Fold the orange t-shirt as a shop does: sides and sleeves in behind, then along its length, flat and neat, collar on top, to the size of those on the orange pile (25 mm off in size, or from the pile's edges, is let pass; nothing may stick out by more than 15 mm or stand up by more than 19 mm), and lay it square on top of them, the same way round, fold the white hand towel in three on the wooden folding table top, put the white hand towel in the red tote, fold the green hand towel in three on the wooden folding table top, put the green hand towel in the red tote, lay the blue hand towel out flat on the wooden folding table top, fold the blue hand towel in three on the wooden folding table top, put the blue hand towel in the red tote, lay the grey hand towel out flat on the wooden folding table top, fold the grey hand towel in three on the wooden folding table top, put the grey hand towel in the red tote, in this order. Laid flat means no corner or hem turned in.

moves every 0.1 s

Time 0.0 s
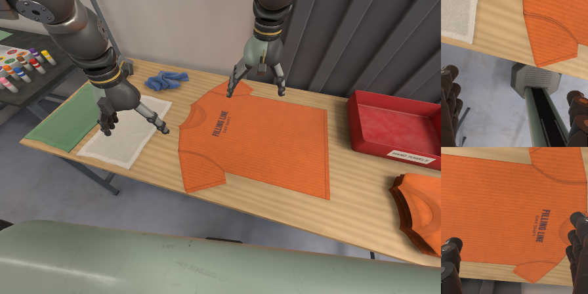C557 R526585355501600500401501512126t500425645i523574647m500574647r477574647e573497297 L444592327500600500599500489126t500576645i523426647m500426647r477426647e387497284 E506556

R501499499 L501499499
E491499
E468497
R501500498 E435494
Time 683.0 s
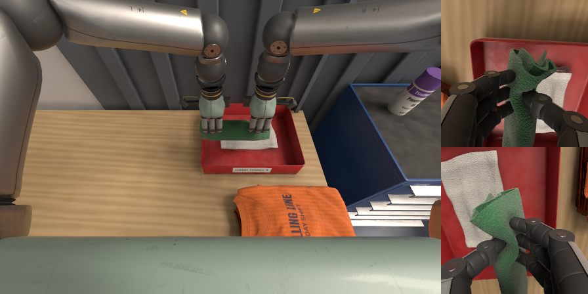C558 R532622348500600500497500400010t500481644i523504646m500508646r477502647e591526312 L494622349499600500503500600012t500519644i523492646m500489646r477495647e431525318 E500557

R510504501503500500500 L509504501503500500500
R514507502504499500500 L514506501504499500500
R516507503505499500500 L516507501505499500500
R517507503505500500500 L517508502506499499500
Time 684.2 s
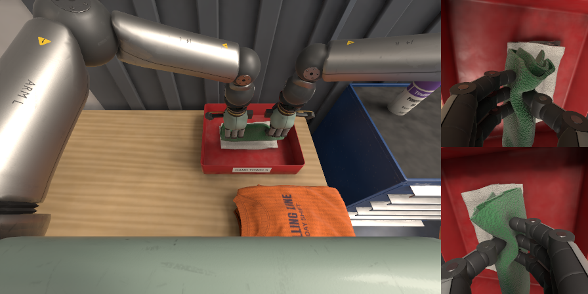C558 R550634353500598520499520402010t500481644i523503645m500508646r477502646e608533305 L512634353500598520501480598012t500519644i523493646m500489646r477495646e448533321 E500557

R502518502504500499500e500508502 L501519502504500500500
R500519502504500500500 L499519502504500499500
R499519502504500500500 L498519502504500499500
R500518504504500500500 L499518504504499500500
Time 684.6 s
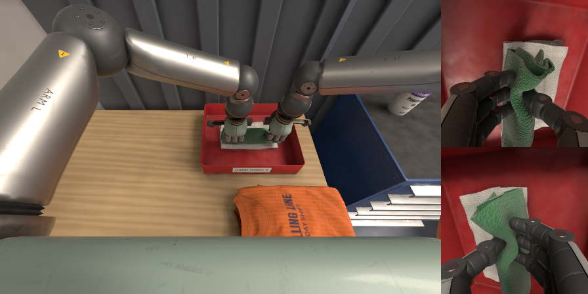C558 R551643355500596527500527404010t500481644i523503645m500508646r477502646e608538305 L513643355500596527501473596012t500519644i523493646m500490646r477495646e450538321 E500557

R500517506504500500500 L500518505504499500500
R499515509505500500500 L499516508504500500500e506509500
R499514511505500500500 L498514511504500500500
R499512514504500500500 L498512515505500500500
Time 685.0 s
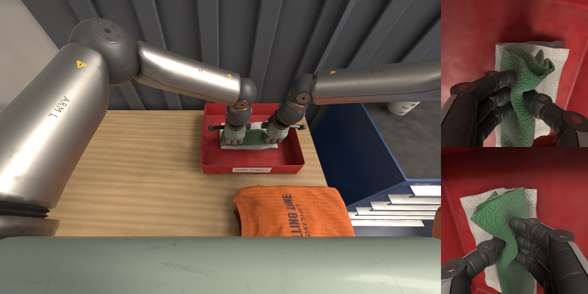C558 R551651359500594533500533406009t500481644i523503645m500507646r477502646e607543307 L513651359500595532500468595011t500519644i523493646m500490646r477495646e452543321 E500557

R499510515504500500500 L499510515505500500500
R499508516505500500500 L499508516505500499500
R500507515505500500500 L499507515504500499500
R499505513504500500500 L499505513504500500500
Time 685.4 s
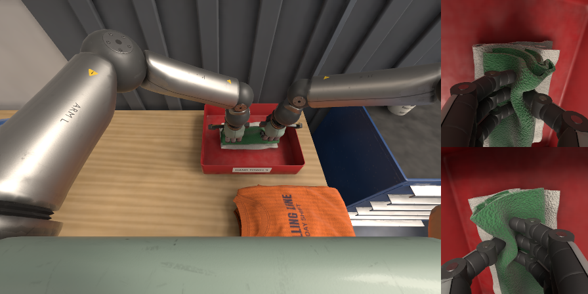C558 R551655367500592538500538408009t500481644i523503645m500507646r477502646e605546308 L513655367500592538500462592011t500519644i523493646m500490646r477496646e454547321 E500557

R499503511503500500500 L499503511503500500500
R499500506 L499501506502500500500
R499499501
hold
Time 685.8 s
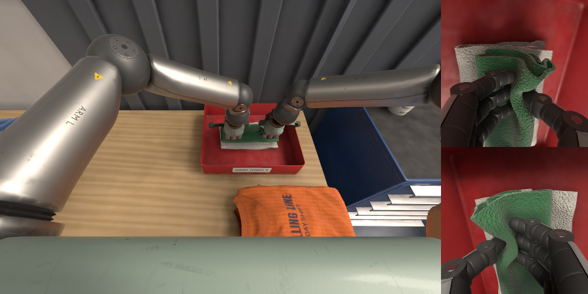C558 R551656370500591541500541409009t500481644i523503645m500507646r477502646e604548308 L513656370500591541500459591011t500519644i523493646m500490646r477496646e455548321 E500557

hold
hold
R500497497 L499497497499500500500
R500494494499501500500 L499494494498500500500
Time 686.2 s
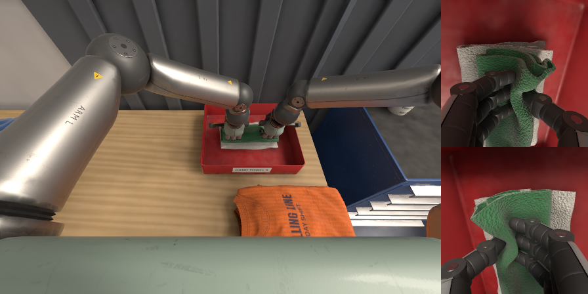C558 R551656369500592540500540408009t500481644i523503645m500507646r477502646e605547308 L513656369500592540500460592011t500519644i523493646m500490646r477496646e455548321 E500557

R499490491497501500500e498493502 L499491491497500499500
R499488490496500500500e499490500 L499489489497500499500
R499488489496500500500 L498488489497500500500
R500489488496500499500 L499488489496500500500
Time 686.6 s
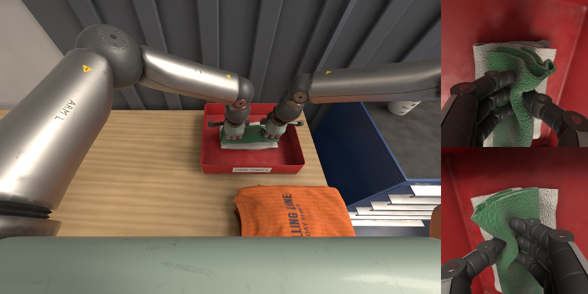C558 R551651365500594535499535406009t500481644i523503645m500507646r477502646e605544308 L513651365500593535500465593011t500519644i523493646m500490646r477496646e453544321 E500557

R500489488497500500500 L500489488496500500500
R499490487497500500500 L499491487496500500500
R499491486496500500500 L499491486496499500500
R499493486496500500500 L498493486497499500500
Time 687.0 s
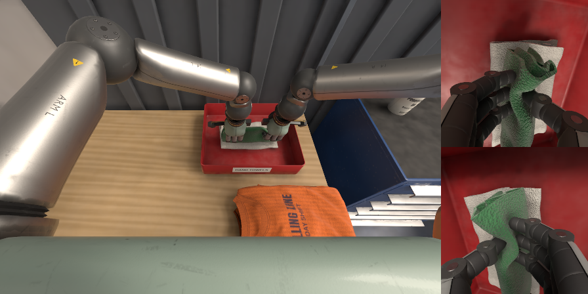C558 R551648360500595531500531405009t500481644i523503645m500508646r477502646e607541307 L513648360500595530500470595011t500518644i523493646m500490646r477495646e451542321 E500557

R499495486 L498496485497500500500
R499497485499500500500 L499498484
R500500485 L499500485
R500502485 L499502485t500488496e500500500
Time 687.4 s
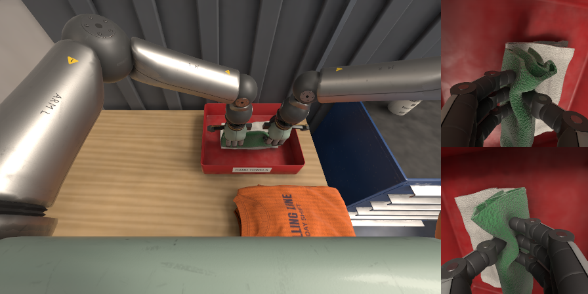C558 R551647354500596529500529404009t500481644i523503645m500508646r477502646e609540305 L513647354500596528500472596011t500518644i523493646m500489646r477495647e450541322 E500557

R499504486 L499503486e501501500
R499505490 L499504490e502502500
R499506498502500499500 L499507498502500500500m500508497
R499508507504500499500 L499508507504500500500r500508497
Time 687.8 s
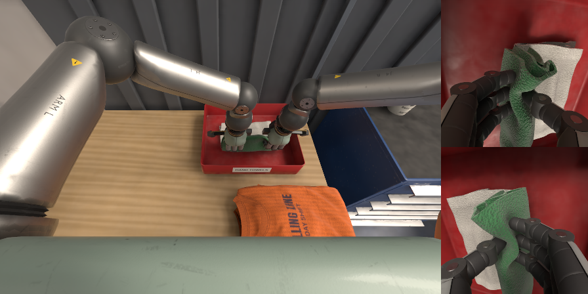C558 R551650352500595531500531405009t500481644i523503645m500508646r477502646e609542305 L513650352500595530500470595011t500518644i523493646m500489646r477495647e451542322 E500557

R499509511504501500500 L499509511504500500500
R499508511504500500500 L499508511504500500500
R500506511504500500500 L499506511504500500500t500487495
R500505511504500500500 L498505511504500500500
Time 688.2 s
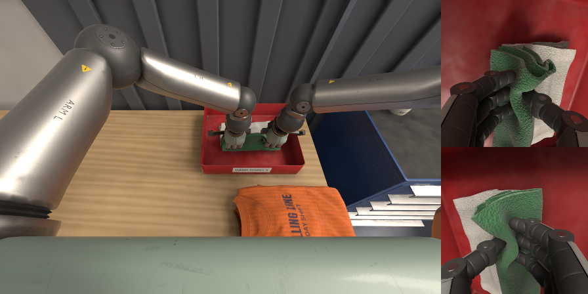C558 R551654357500593536499536407009t500481644i523503645m500508646r477502646e608545306 L513654357500594535500465594011t500518644i523493646m500490646r477496647e452544321 E500557

R499503513504500500500 L499504513504500499500r500507496
R499503513504500500500e495503504 L499504513504500499500
R499504510e495503504 L498504509
R499505504e496504504 L499506504i500506498
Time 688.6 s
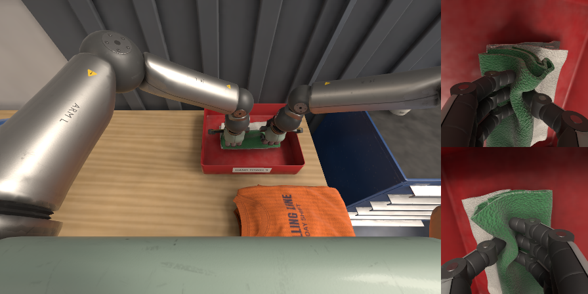C558 R551656362500592540500540408009t500481644i523503645m500507646r477502646e607547307 L513656362501592539500461592011t500518644i523493646m500490646r477496646e453547321 E500557

R499507497497500500500 L499507498497500500500
R500508492493500500500 L499508492493500500500
R499507491492500500500 L499507491492500500500
R499505493493500500500 L499505493492500500500
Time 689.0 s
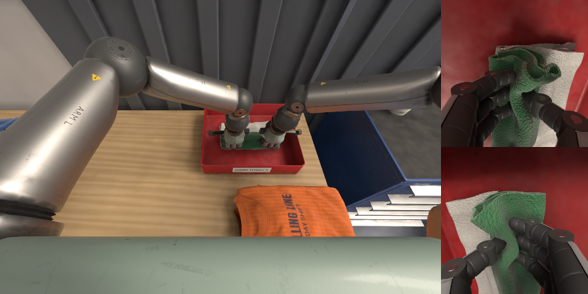C558 R551660360500595531500531405009t500481644i523503645m500508646r477502646e605548308 L513660360501595530500470595011t500518644i523493646m500490647r477496646e453549322 E500557

R500502496495500500500 L499502495
R500500498 Li500506497
hold
hold
hold
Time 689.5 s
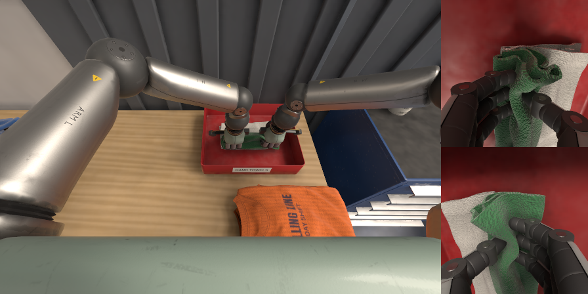C558 R551660359500596528500528404009t500481644i523503645m500508646r477502646e604548309 L513660359501596528500472596011t500518644i523493646m500489647r477496646e453549322 E500557

R499498499501500500500 L498498500
R499496500502500500500 L498496501501499500500
R500493502503501500500 L499493501503499500500
R500491502503501500500 L499491502504500500500
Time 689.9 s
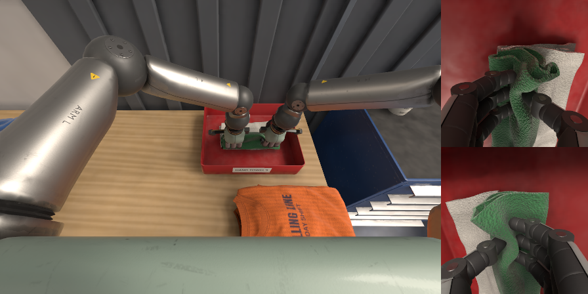C558 R551658360500595531499531405009t500481644i523503645m500508646r477502646e605547308 L513658360500595531500469595011t500518644i523493646m500490647r477496646e453549321 E500557

R500489502503500500500 L499490503504500500500
R499489503504500500500 L499489503504500500500
R499489503504500499500 L499489502504500500500
R499490502504500499500 L499490502504500500500
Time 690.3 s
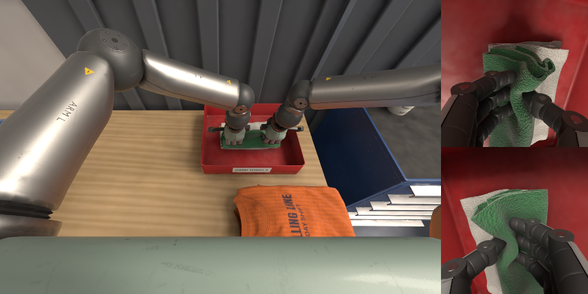C558 R551654362500593536500536407009t500481644i523503645m500507646r477502646e606545307 L513654361500593536500464593011t500518644i523493646m500490646r477496646e452546322 E500557

R499491502503500500500 L498492502503499500500
R500493501502500500500 L498494502502499500500
L499496500
R500498499501500500500 L499498499501500500500
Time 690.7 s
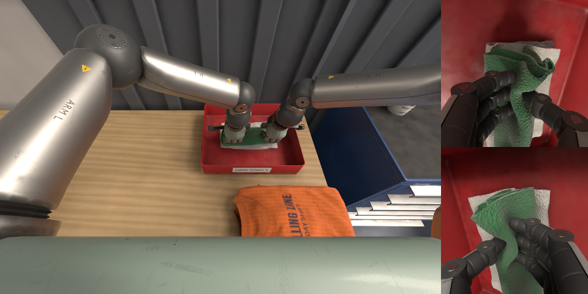C558 R551652362500592538500538408009t500481644i523503645m500507646r477502646e607544307 L513652362500592538499462592011t500518644i523493646m500490646r477496646e452544322 E500557

R499499499
hold
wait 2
R499501498499500500500 L499501498499500500500
R499503496 L499502496
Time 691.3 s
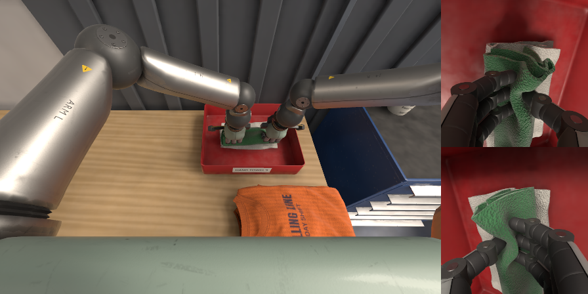C558 R551652362500592538500538408009t500481644i523503645m500507646r477502646e607545307 L513652362500592538500462592011t500518644i523493646m500490646r477496646e452545322 E500557

R499503494498500500500 L499503494499501500500
R500503492498500500500 L499503492498501500500
R499503491498500500500 L499503491498500500500
R499503490498500500500 L499503490498500500500
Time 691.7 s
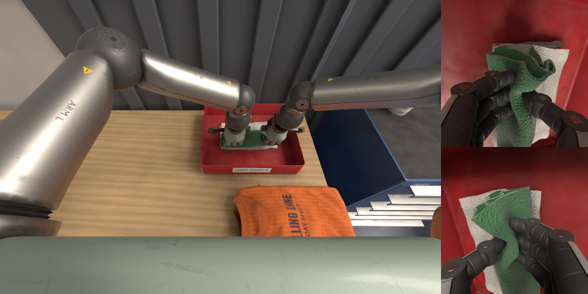C558 R551654359500593535500535407009t500481644i523503645m500507646r477502646e607545306 L513654359500593536500464593011t500518644i523493646m500490646r477496646e452545322 E500557

R499502490498500500500 L499503489498500500500e503501500
R500503490498500500500 L499503490498500500500
R500504490497500500500 L499503491497500500500
R499504491497500500500 L499504491497500500500
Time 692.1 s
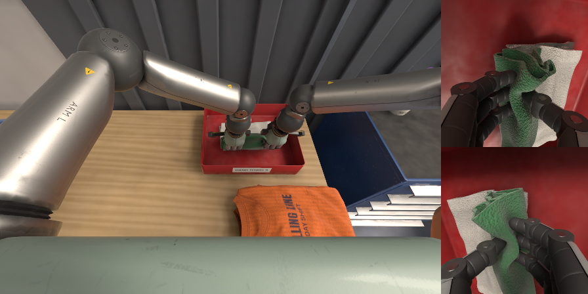C558 R551656355500595532500532405009t500481644i523503645m500507646r477502646e608546306 L513656355500595532501468595011t500518644i523493646m500490646r477496646e453546322 E500557

R499504491497500500500 L499504491497500500500
R499504491497500499500e495499503 L499504491497500500500
R499504493 L499503492
R499502495499501500500 L499503494498500500500
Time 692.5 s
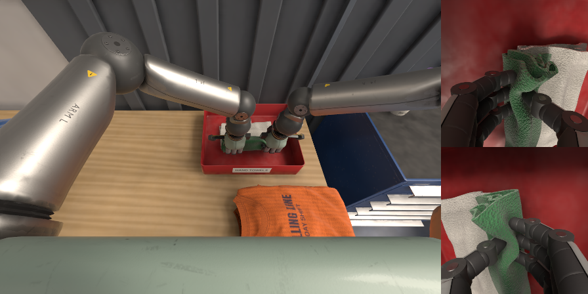C558 R551658352500596529500529404009t500481644i523503645m500508646r477502646e607546307 L513658352500596529501471596011t500518644i523493646m500490646r477496646e453547322 E500557

hold
R499499498499500500500
hold
R499499499
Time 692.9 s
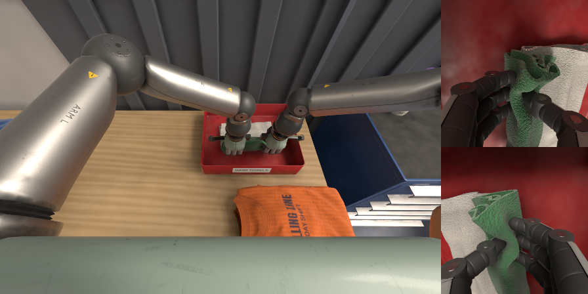C558 R551659351500596527500527404009t500481644i523503645m500508646r477502646e607547307 L513659352500596527501473596011t500518644i523493646m500490646r477496646e453548322 E500557

hold
hold
R500500502501500500500 L499500501501499499500
R500500505 L498500504
R500501508501500500500 L498501508501500500500
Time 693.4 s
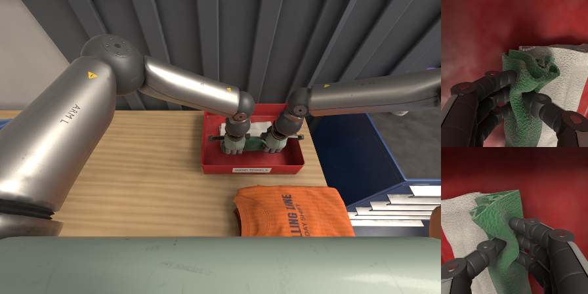C558 R551659353500596528500528404009t500481644i523503645m500508646r477502646e607547307 L513659353500596528500472596011t500518644i523493646m500490646r477496646e452548322 E500557

R499501511502500500500 L498501511501500500500
R499500512501500500500 L499501511
R500499512 L499500512
R500500512499500500500 L499500512
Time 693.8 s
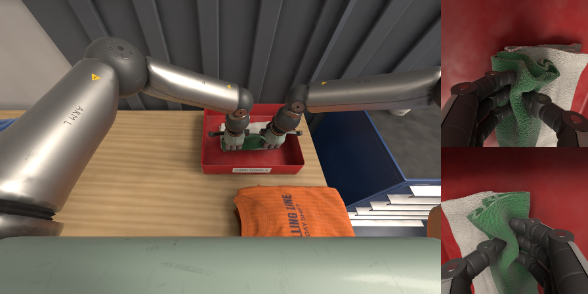C558 R551659359500596529500529404009t500481644i523503645m500508646r477502646e605548308 L513659359500596529500471596011t500518644i523493646m500490646r477496646e453549322 E500557

R499500512 L499500512499500500500
R499500513498500500500 L499500512498500500500
R500500512497500500500 L498500513497500499500
R500500512496500500500 L498500513496500500500
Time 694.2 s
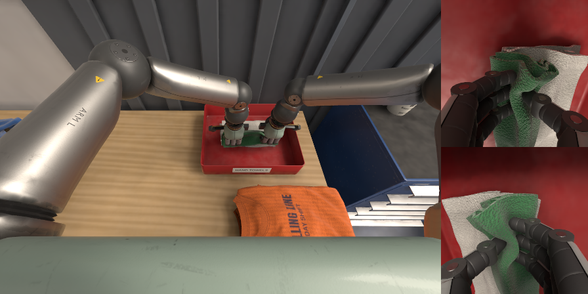C558 R551660364500597525500525403009t500481644i523503645m500508646r477502646e602548310 L513660364501597525500475597011t500518644i523493646m500490646r477496646e454550321 E500557

R499500512495500500500 L498500512495499500500
R499500510496500500500 L499500509496499500500
R500500507 L499500507498500500500
R500499503499500499500
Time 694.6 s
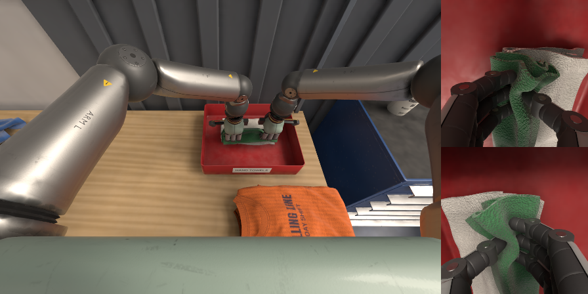C558 R551660368499598521500521402009t500481644i523503645m500508646r477502646e599549312 L513660368500598520500480598011t500518644i523493646m500490646r477496646e457552321 E500557

R499499500 L499499500
hold
hold
R500498500501501500500 L499498500501500500500
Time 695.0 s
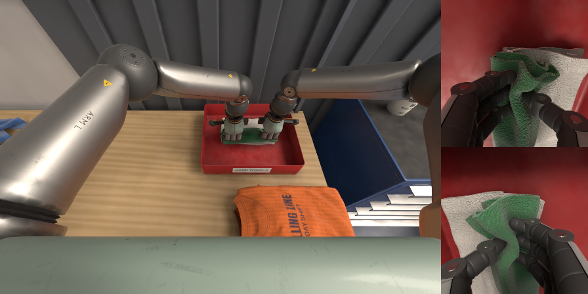C558 R551660368500598520500520402009t500481644i523503645m500508646r477502646e598548312 L513660368500598520500480598011t500518644i523493646m500490646r477496646e457552321 E500557

R500495501503501500500 L499496501502500500500
R500494503504501500500 L499494503504500500500
R499494505504500500500 L499494505504500500500
R499496507503500500500 L498496508503500500500
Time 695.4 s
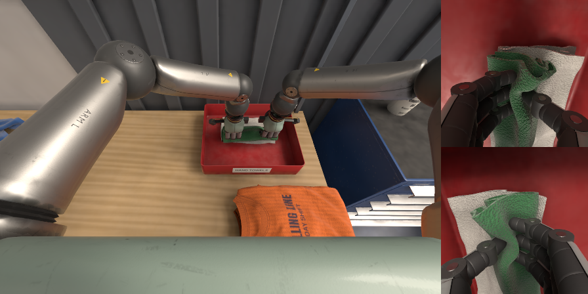C558 R551658370500597525500525403009t500481644i523503645m500508646r477502646e599548312 L513658370500597525500475597011t500518644i523493646m500490646r477496646e457550321 E500557

R499498509503500500500 L498498510503500500500
R499499510 L499499510
R500498510502500500500 L499499509502500500500
R500498508502500500500 L499499507502500500500
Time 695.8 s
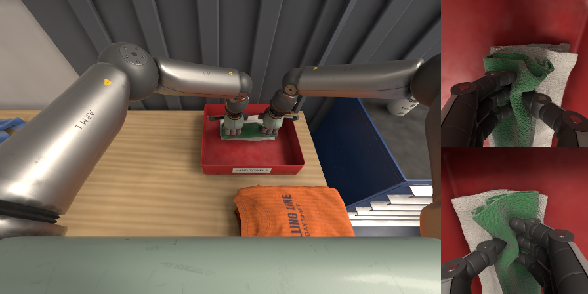C558 R552657375500596528500528404009t500481644i523503645m500508646r477502646e598548312 L513658375500596528500472596011t500518644i523494645m500490646r477496646e458551320 E500557

R499499504502500500500 L499499505
R499499502
hold
hold
hold
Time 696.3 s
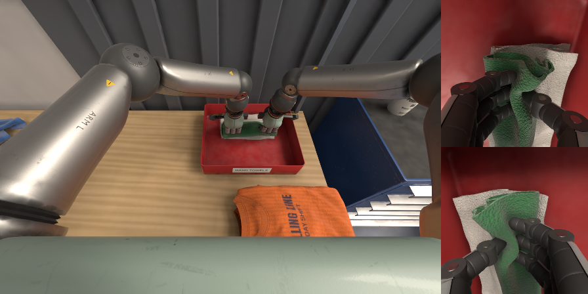C558 R551658376500596530500530404009t500481644i523503645m500508646r477502646e598548312 L513658376500596529500471596011t500518644i523494645m500490646r477496646e459551320 E500557

R500498500 L499499500502500499500
R500498502502500500500 L499498502
R499497505503500499500e495498502 L499497504503500500500e498505499
R499497505503501499500 L499497505504500500500e500507501
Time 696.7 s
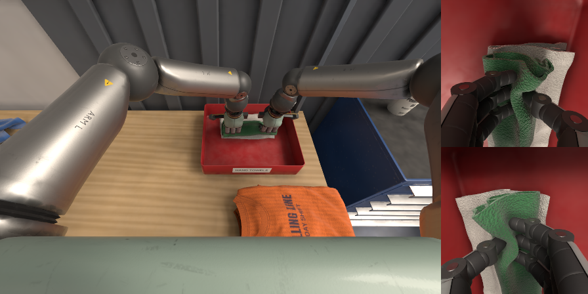C558 R551657378500595532500532405009t500481644i523503645m500507646r477502646e598548312 L513657378500595531500469595011t500518644i523494645m500490646r477496646e458551321 E500557

R499497506 L498498506503499500500e500505499
R499499506502500500500 L498499506503499500500
R499501506 L499502505502500500500
R500504504 L499504504
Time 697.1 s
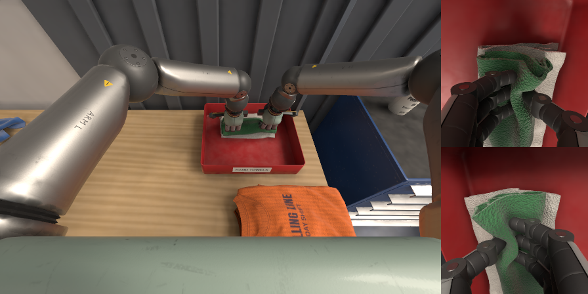C558 R551656380500594534499534406009t500481644i523503645m500507646r477502646e597547313 L513656380500594535500465594011t500518644i523494645m500490646r477496646e458552321 E500557

R500506504497500500500 L499505504497500500500
R499506503494500500500 L499506503494500500500
R499505502493500500500 L498505502493500500500
R500503501494500500500 L498503501494500500500
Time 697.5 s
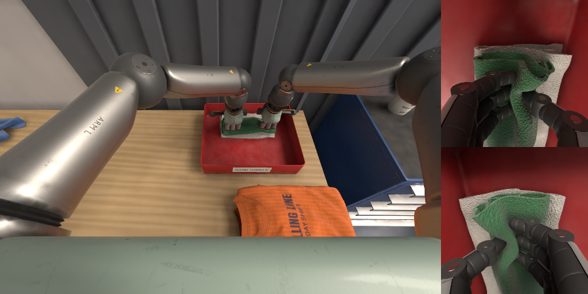C558 R551658382500596529500529404009t500481644i523503645m500507646r477501646e593549315 L513659382500596529500471596011t500518644i523494645m500490646r477496646e462555320 E500557

R500502500
L499501499
hold
hold
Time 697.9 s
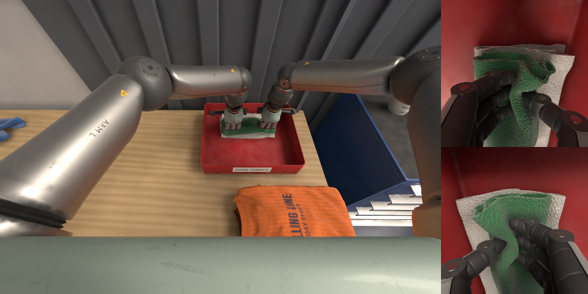C558 R551659383500597525500525403009t500481644i523503645m500507646r477501646e591550315 L513659383500597526500474597010t500518644i523494645m500490646r477496646e463556319 E500557

R500500498 L499500498
R500500496498500499500 L499500496498500500500
R500500494497500499500 L498500494496500500500
R500500492496500499500 L499500492496500500500
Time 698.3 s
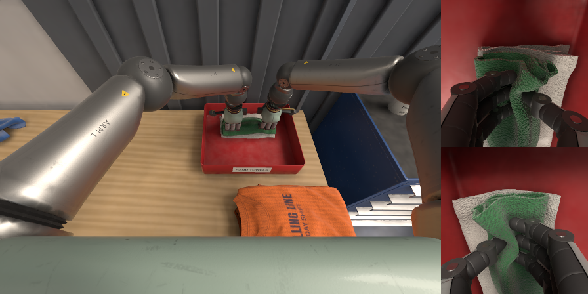C558 R551659381500598522500522402009t500481644i523503645m500507646r477501646e591549316 L513659381500598522500478598010t500518644i523494645m500490646r477496646e464556319 E500557

R500500492496500500500 L499500492496500500500
R500499493497500500500 L499499492496500500500
R500499492496500500500 L498499492496500500500
R500499492496500500500 L498499492496500500500
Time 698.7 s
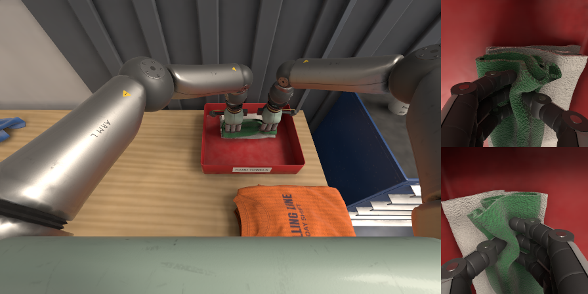C558 R551659378500599517500517401009t500481644i523503645m500508646r477501646e590549315 L513659379500599517500483599010t500518644i523494645m500490646r477496646e464556319 E500557

R500499493496500500500 L498500492496500500500
R500499492496500499500 L498499492496500500500
R499499492496500499500 L498499492497500500500
R499500493496500500500 L498499492497500500500
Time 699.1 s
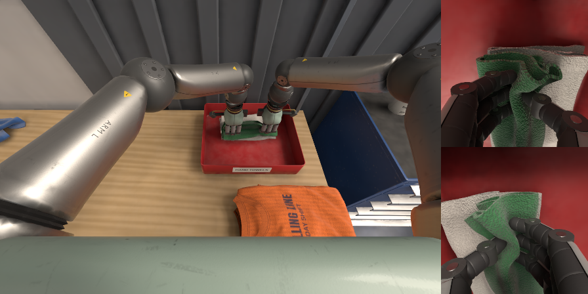C558 R551659375500599511500511401009t500481644i523503645m500508646r477502646e590549316 L513659375500599511500489599010t500518644i523494645m500490646r477496646e465556318 E500557

R499499493496500500500 L498499492496500500500
R500499492496500500500 L499499493496500500500
R500499493497501500500 L499500492496500500500
R500499493497501500500 L498499492496499500500
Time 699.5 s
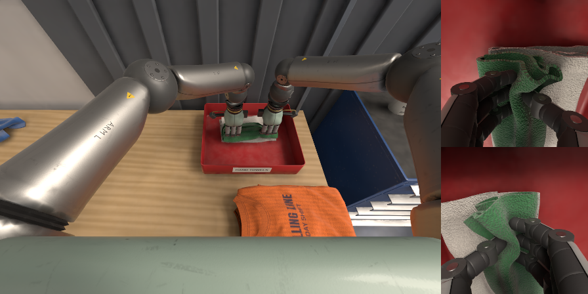C558 R551659373500600506500506400009t500481644i523503645m500508646r477502646e589549316 L513659373500600505500495600010t500518644i523494645m500490646r477496646e466557318 E500557

R499499492496500499500 L498499492496500500500
R499499492496500499500 L498499492496500500500
R499499493496500500500 L498499492497500500500
L498499494498500500500
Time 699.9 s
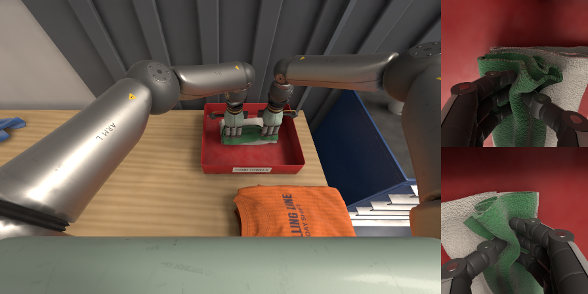C558 R551659370500600500500500400009t500482643i523503645m500508646r477502646e588549316 L513659370500600500500500600010t500518644i523494645m500490646r477496646e467557318 E500557

R500500498
R500500498
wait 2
L498500498
hold
R500500499
L498500498
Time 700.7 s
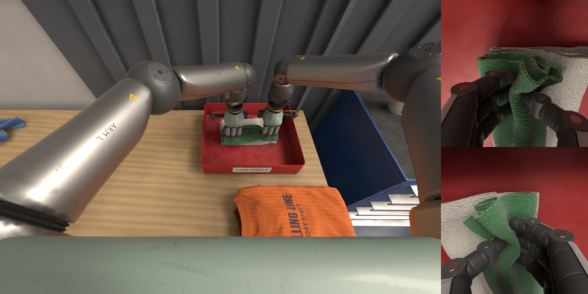C558 R551659370500600500500500400009t500482643i523503645m500508646r477502646e588549316 L513659370500600500500500600010t500518644i523494645m500490646r477496646e468557318 E500557

hold
R499500498 L498500498
L498500498
L498501498
R500500499
R500501499
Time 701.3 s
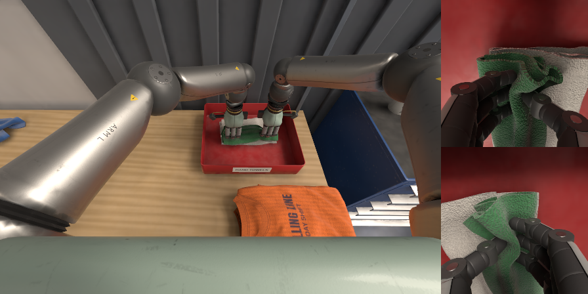C558 R551659370500600500500500400009t500482643i523503645m500508646r477502646e588549316 L513660370500600500500500600010t500518644i523494645m500490646r477496646e468558318 E500557

hold
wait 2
Rt500508497i500499499m500496498r500497498 Lt500491497i500501499m500504498r500503498
R500500500t500494501i500516502m500512501r500516502 L498499499t500506501i500485502m500488501r500486502
R500500501t500478502i500534502m500527501r500531502 L498499500t500523502i500472502m500472501r500470502
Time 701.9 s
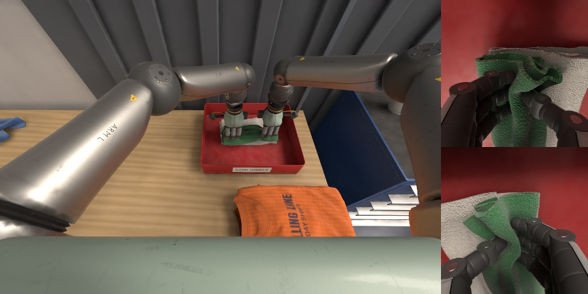C558 R552659370500600500500500400012t500481643i523507646m500511647r477506647e588549317 L513660370500600500500500600013t500518644i523490646m500487647r477492647e468558318 E500557

R499499501t500472502i500537501m500532501r500533501 L499500501t500528501i500468501m500468500r500466500
R498499501t500472500r500525499 L500500501t500528500i500474500r500475499
R498499502t500478498i500514499m500515499r500518498 L500499500t500522498i500479498r500484498
R499499501t500485498 L498499500i500485497
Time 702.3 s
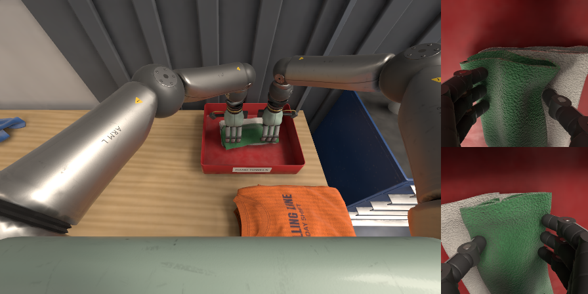C558 R551659371500600500500500400071t500453645i523542647m500541648r477539647e587550317 L513660371500600500500500600072t500547645i523457647m500457647r477460647e470558317 E500557

R499499501t500496499 L498499500t500502500i500494499
R499499501t500504501 L498499501t500496501i500502501r500498500
R499499501t500506501
R499500501 L499500500
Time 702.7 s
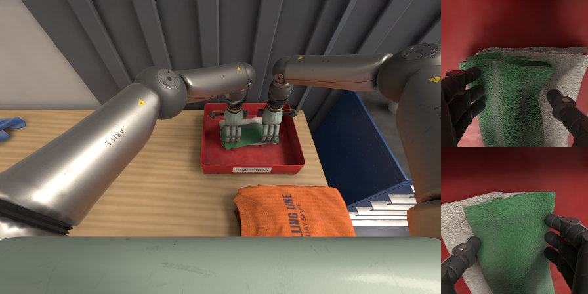C558 R551659372500600500500500400078t500449644i523544647m500545647r477545647e586550317 L513660372500600500500500600076t500549645i523452646m500455647r477455646e471559316 E500557

R499501501 L499501500t500498500i500502500
R499501501t500502500 L499501500
R500500501 L498500500
R500500501 L498499500
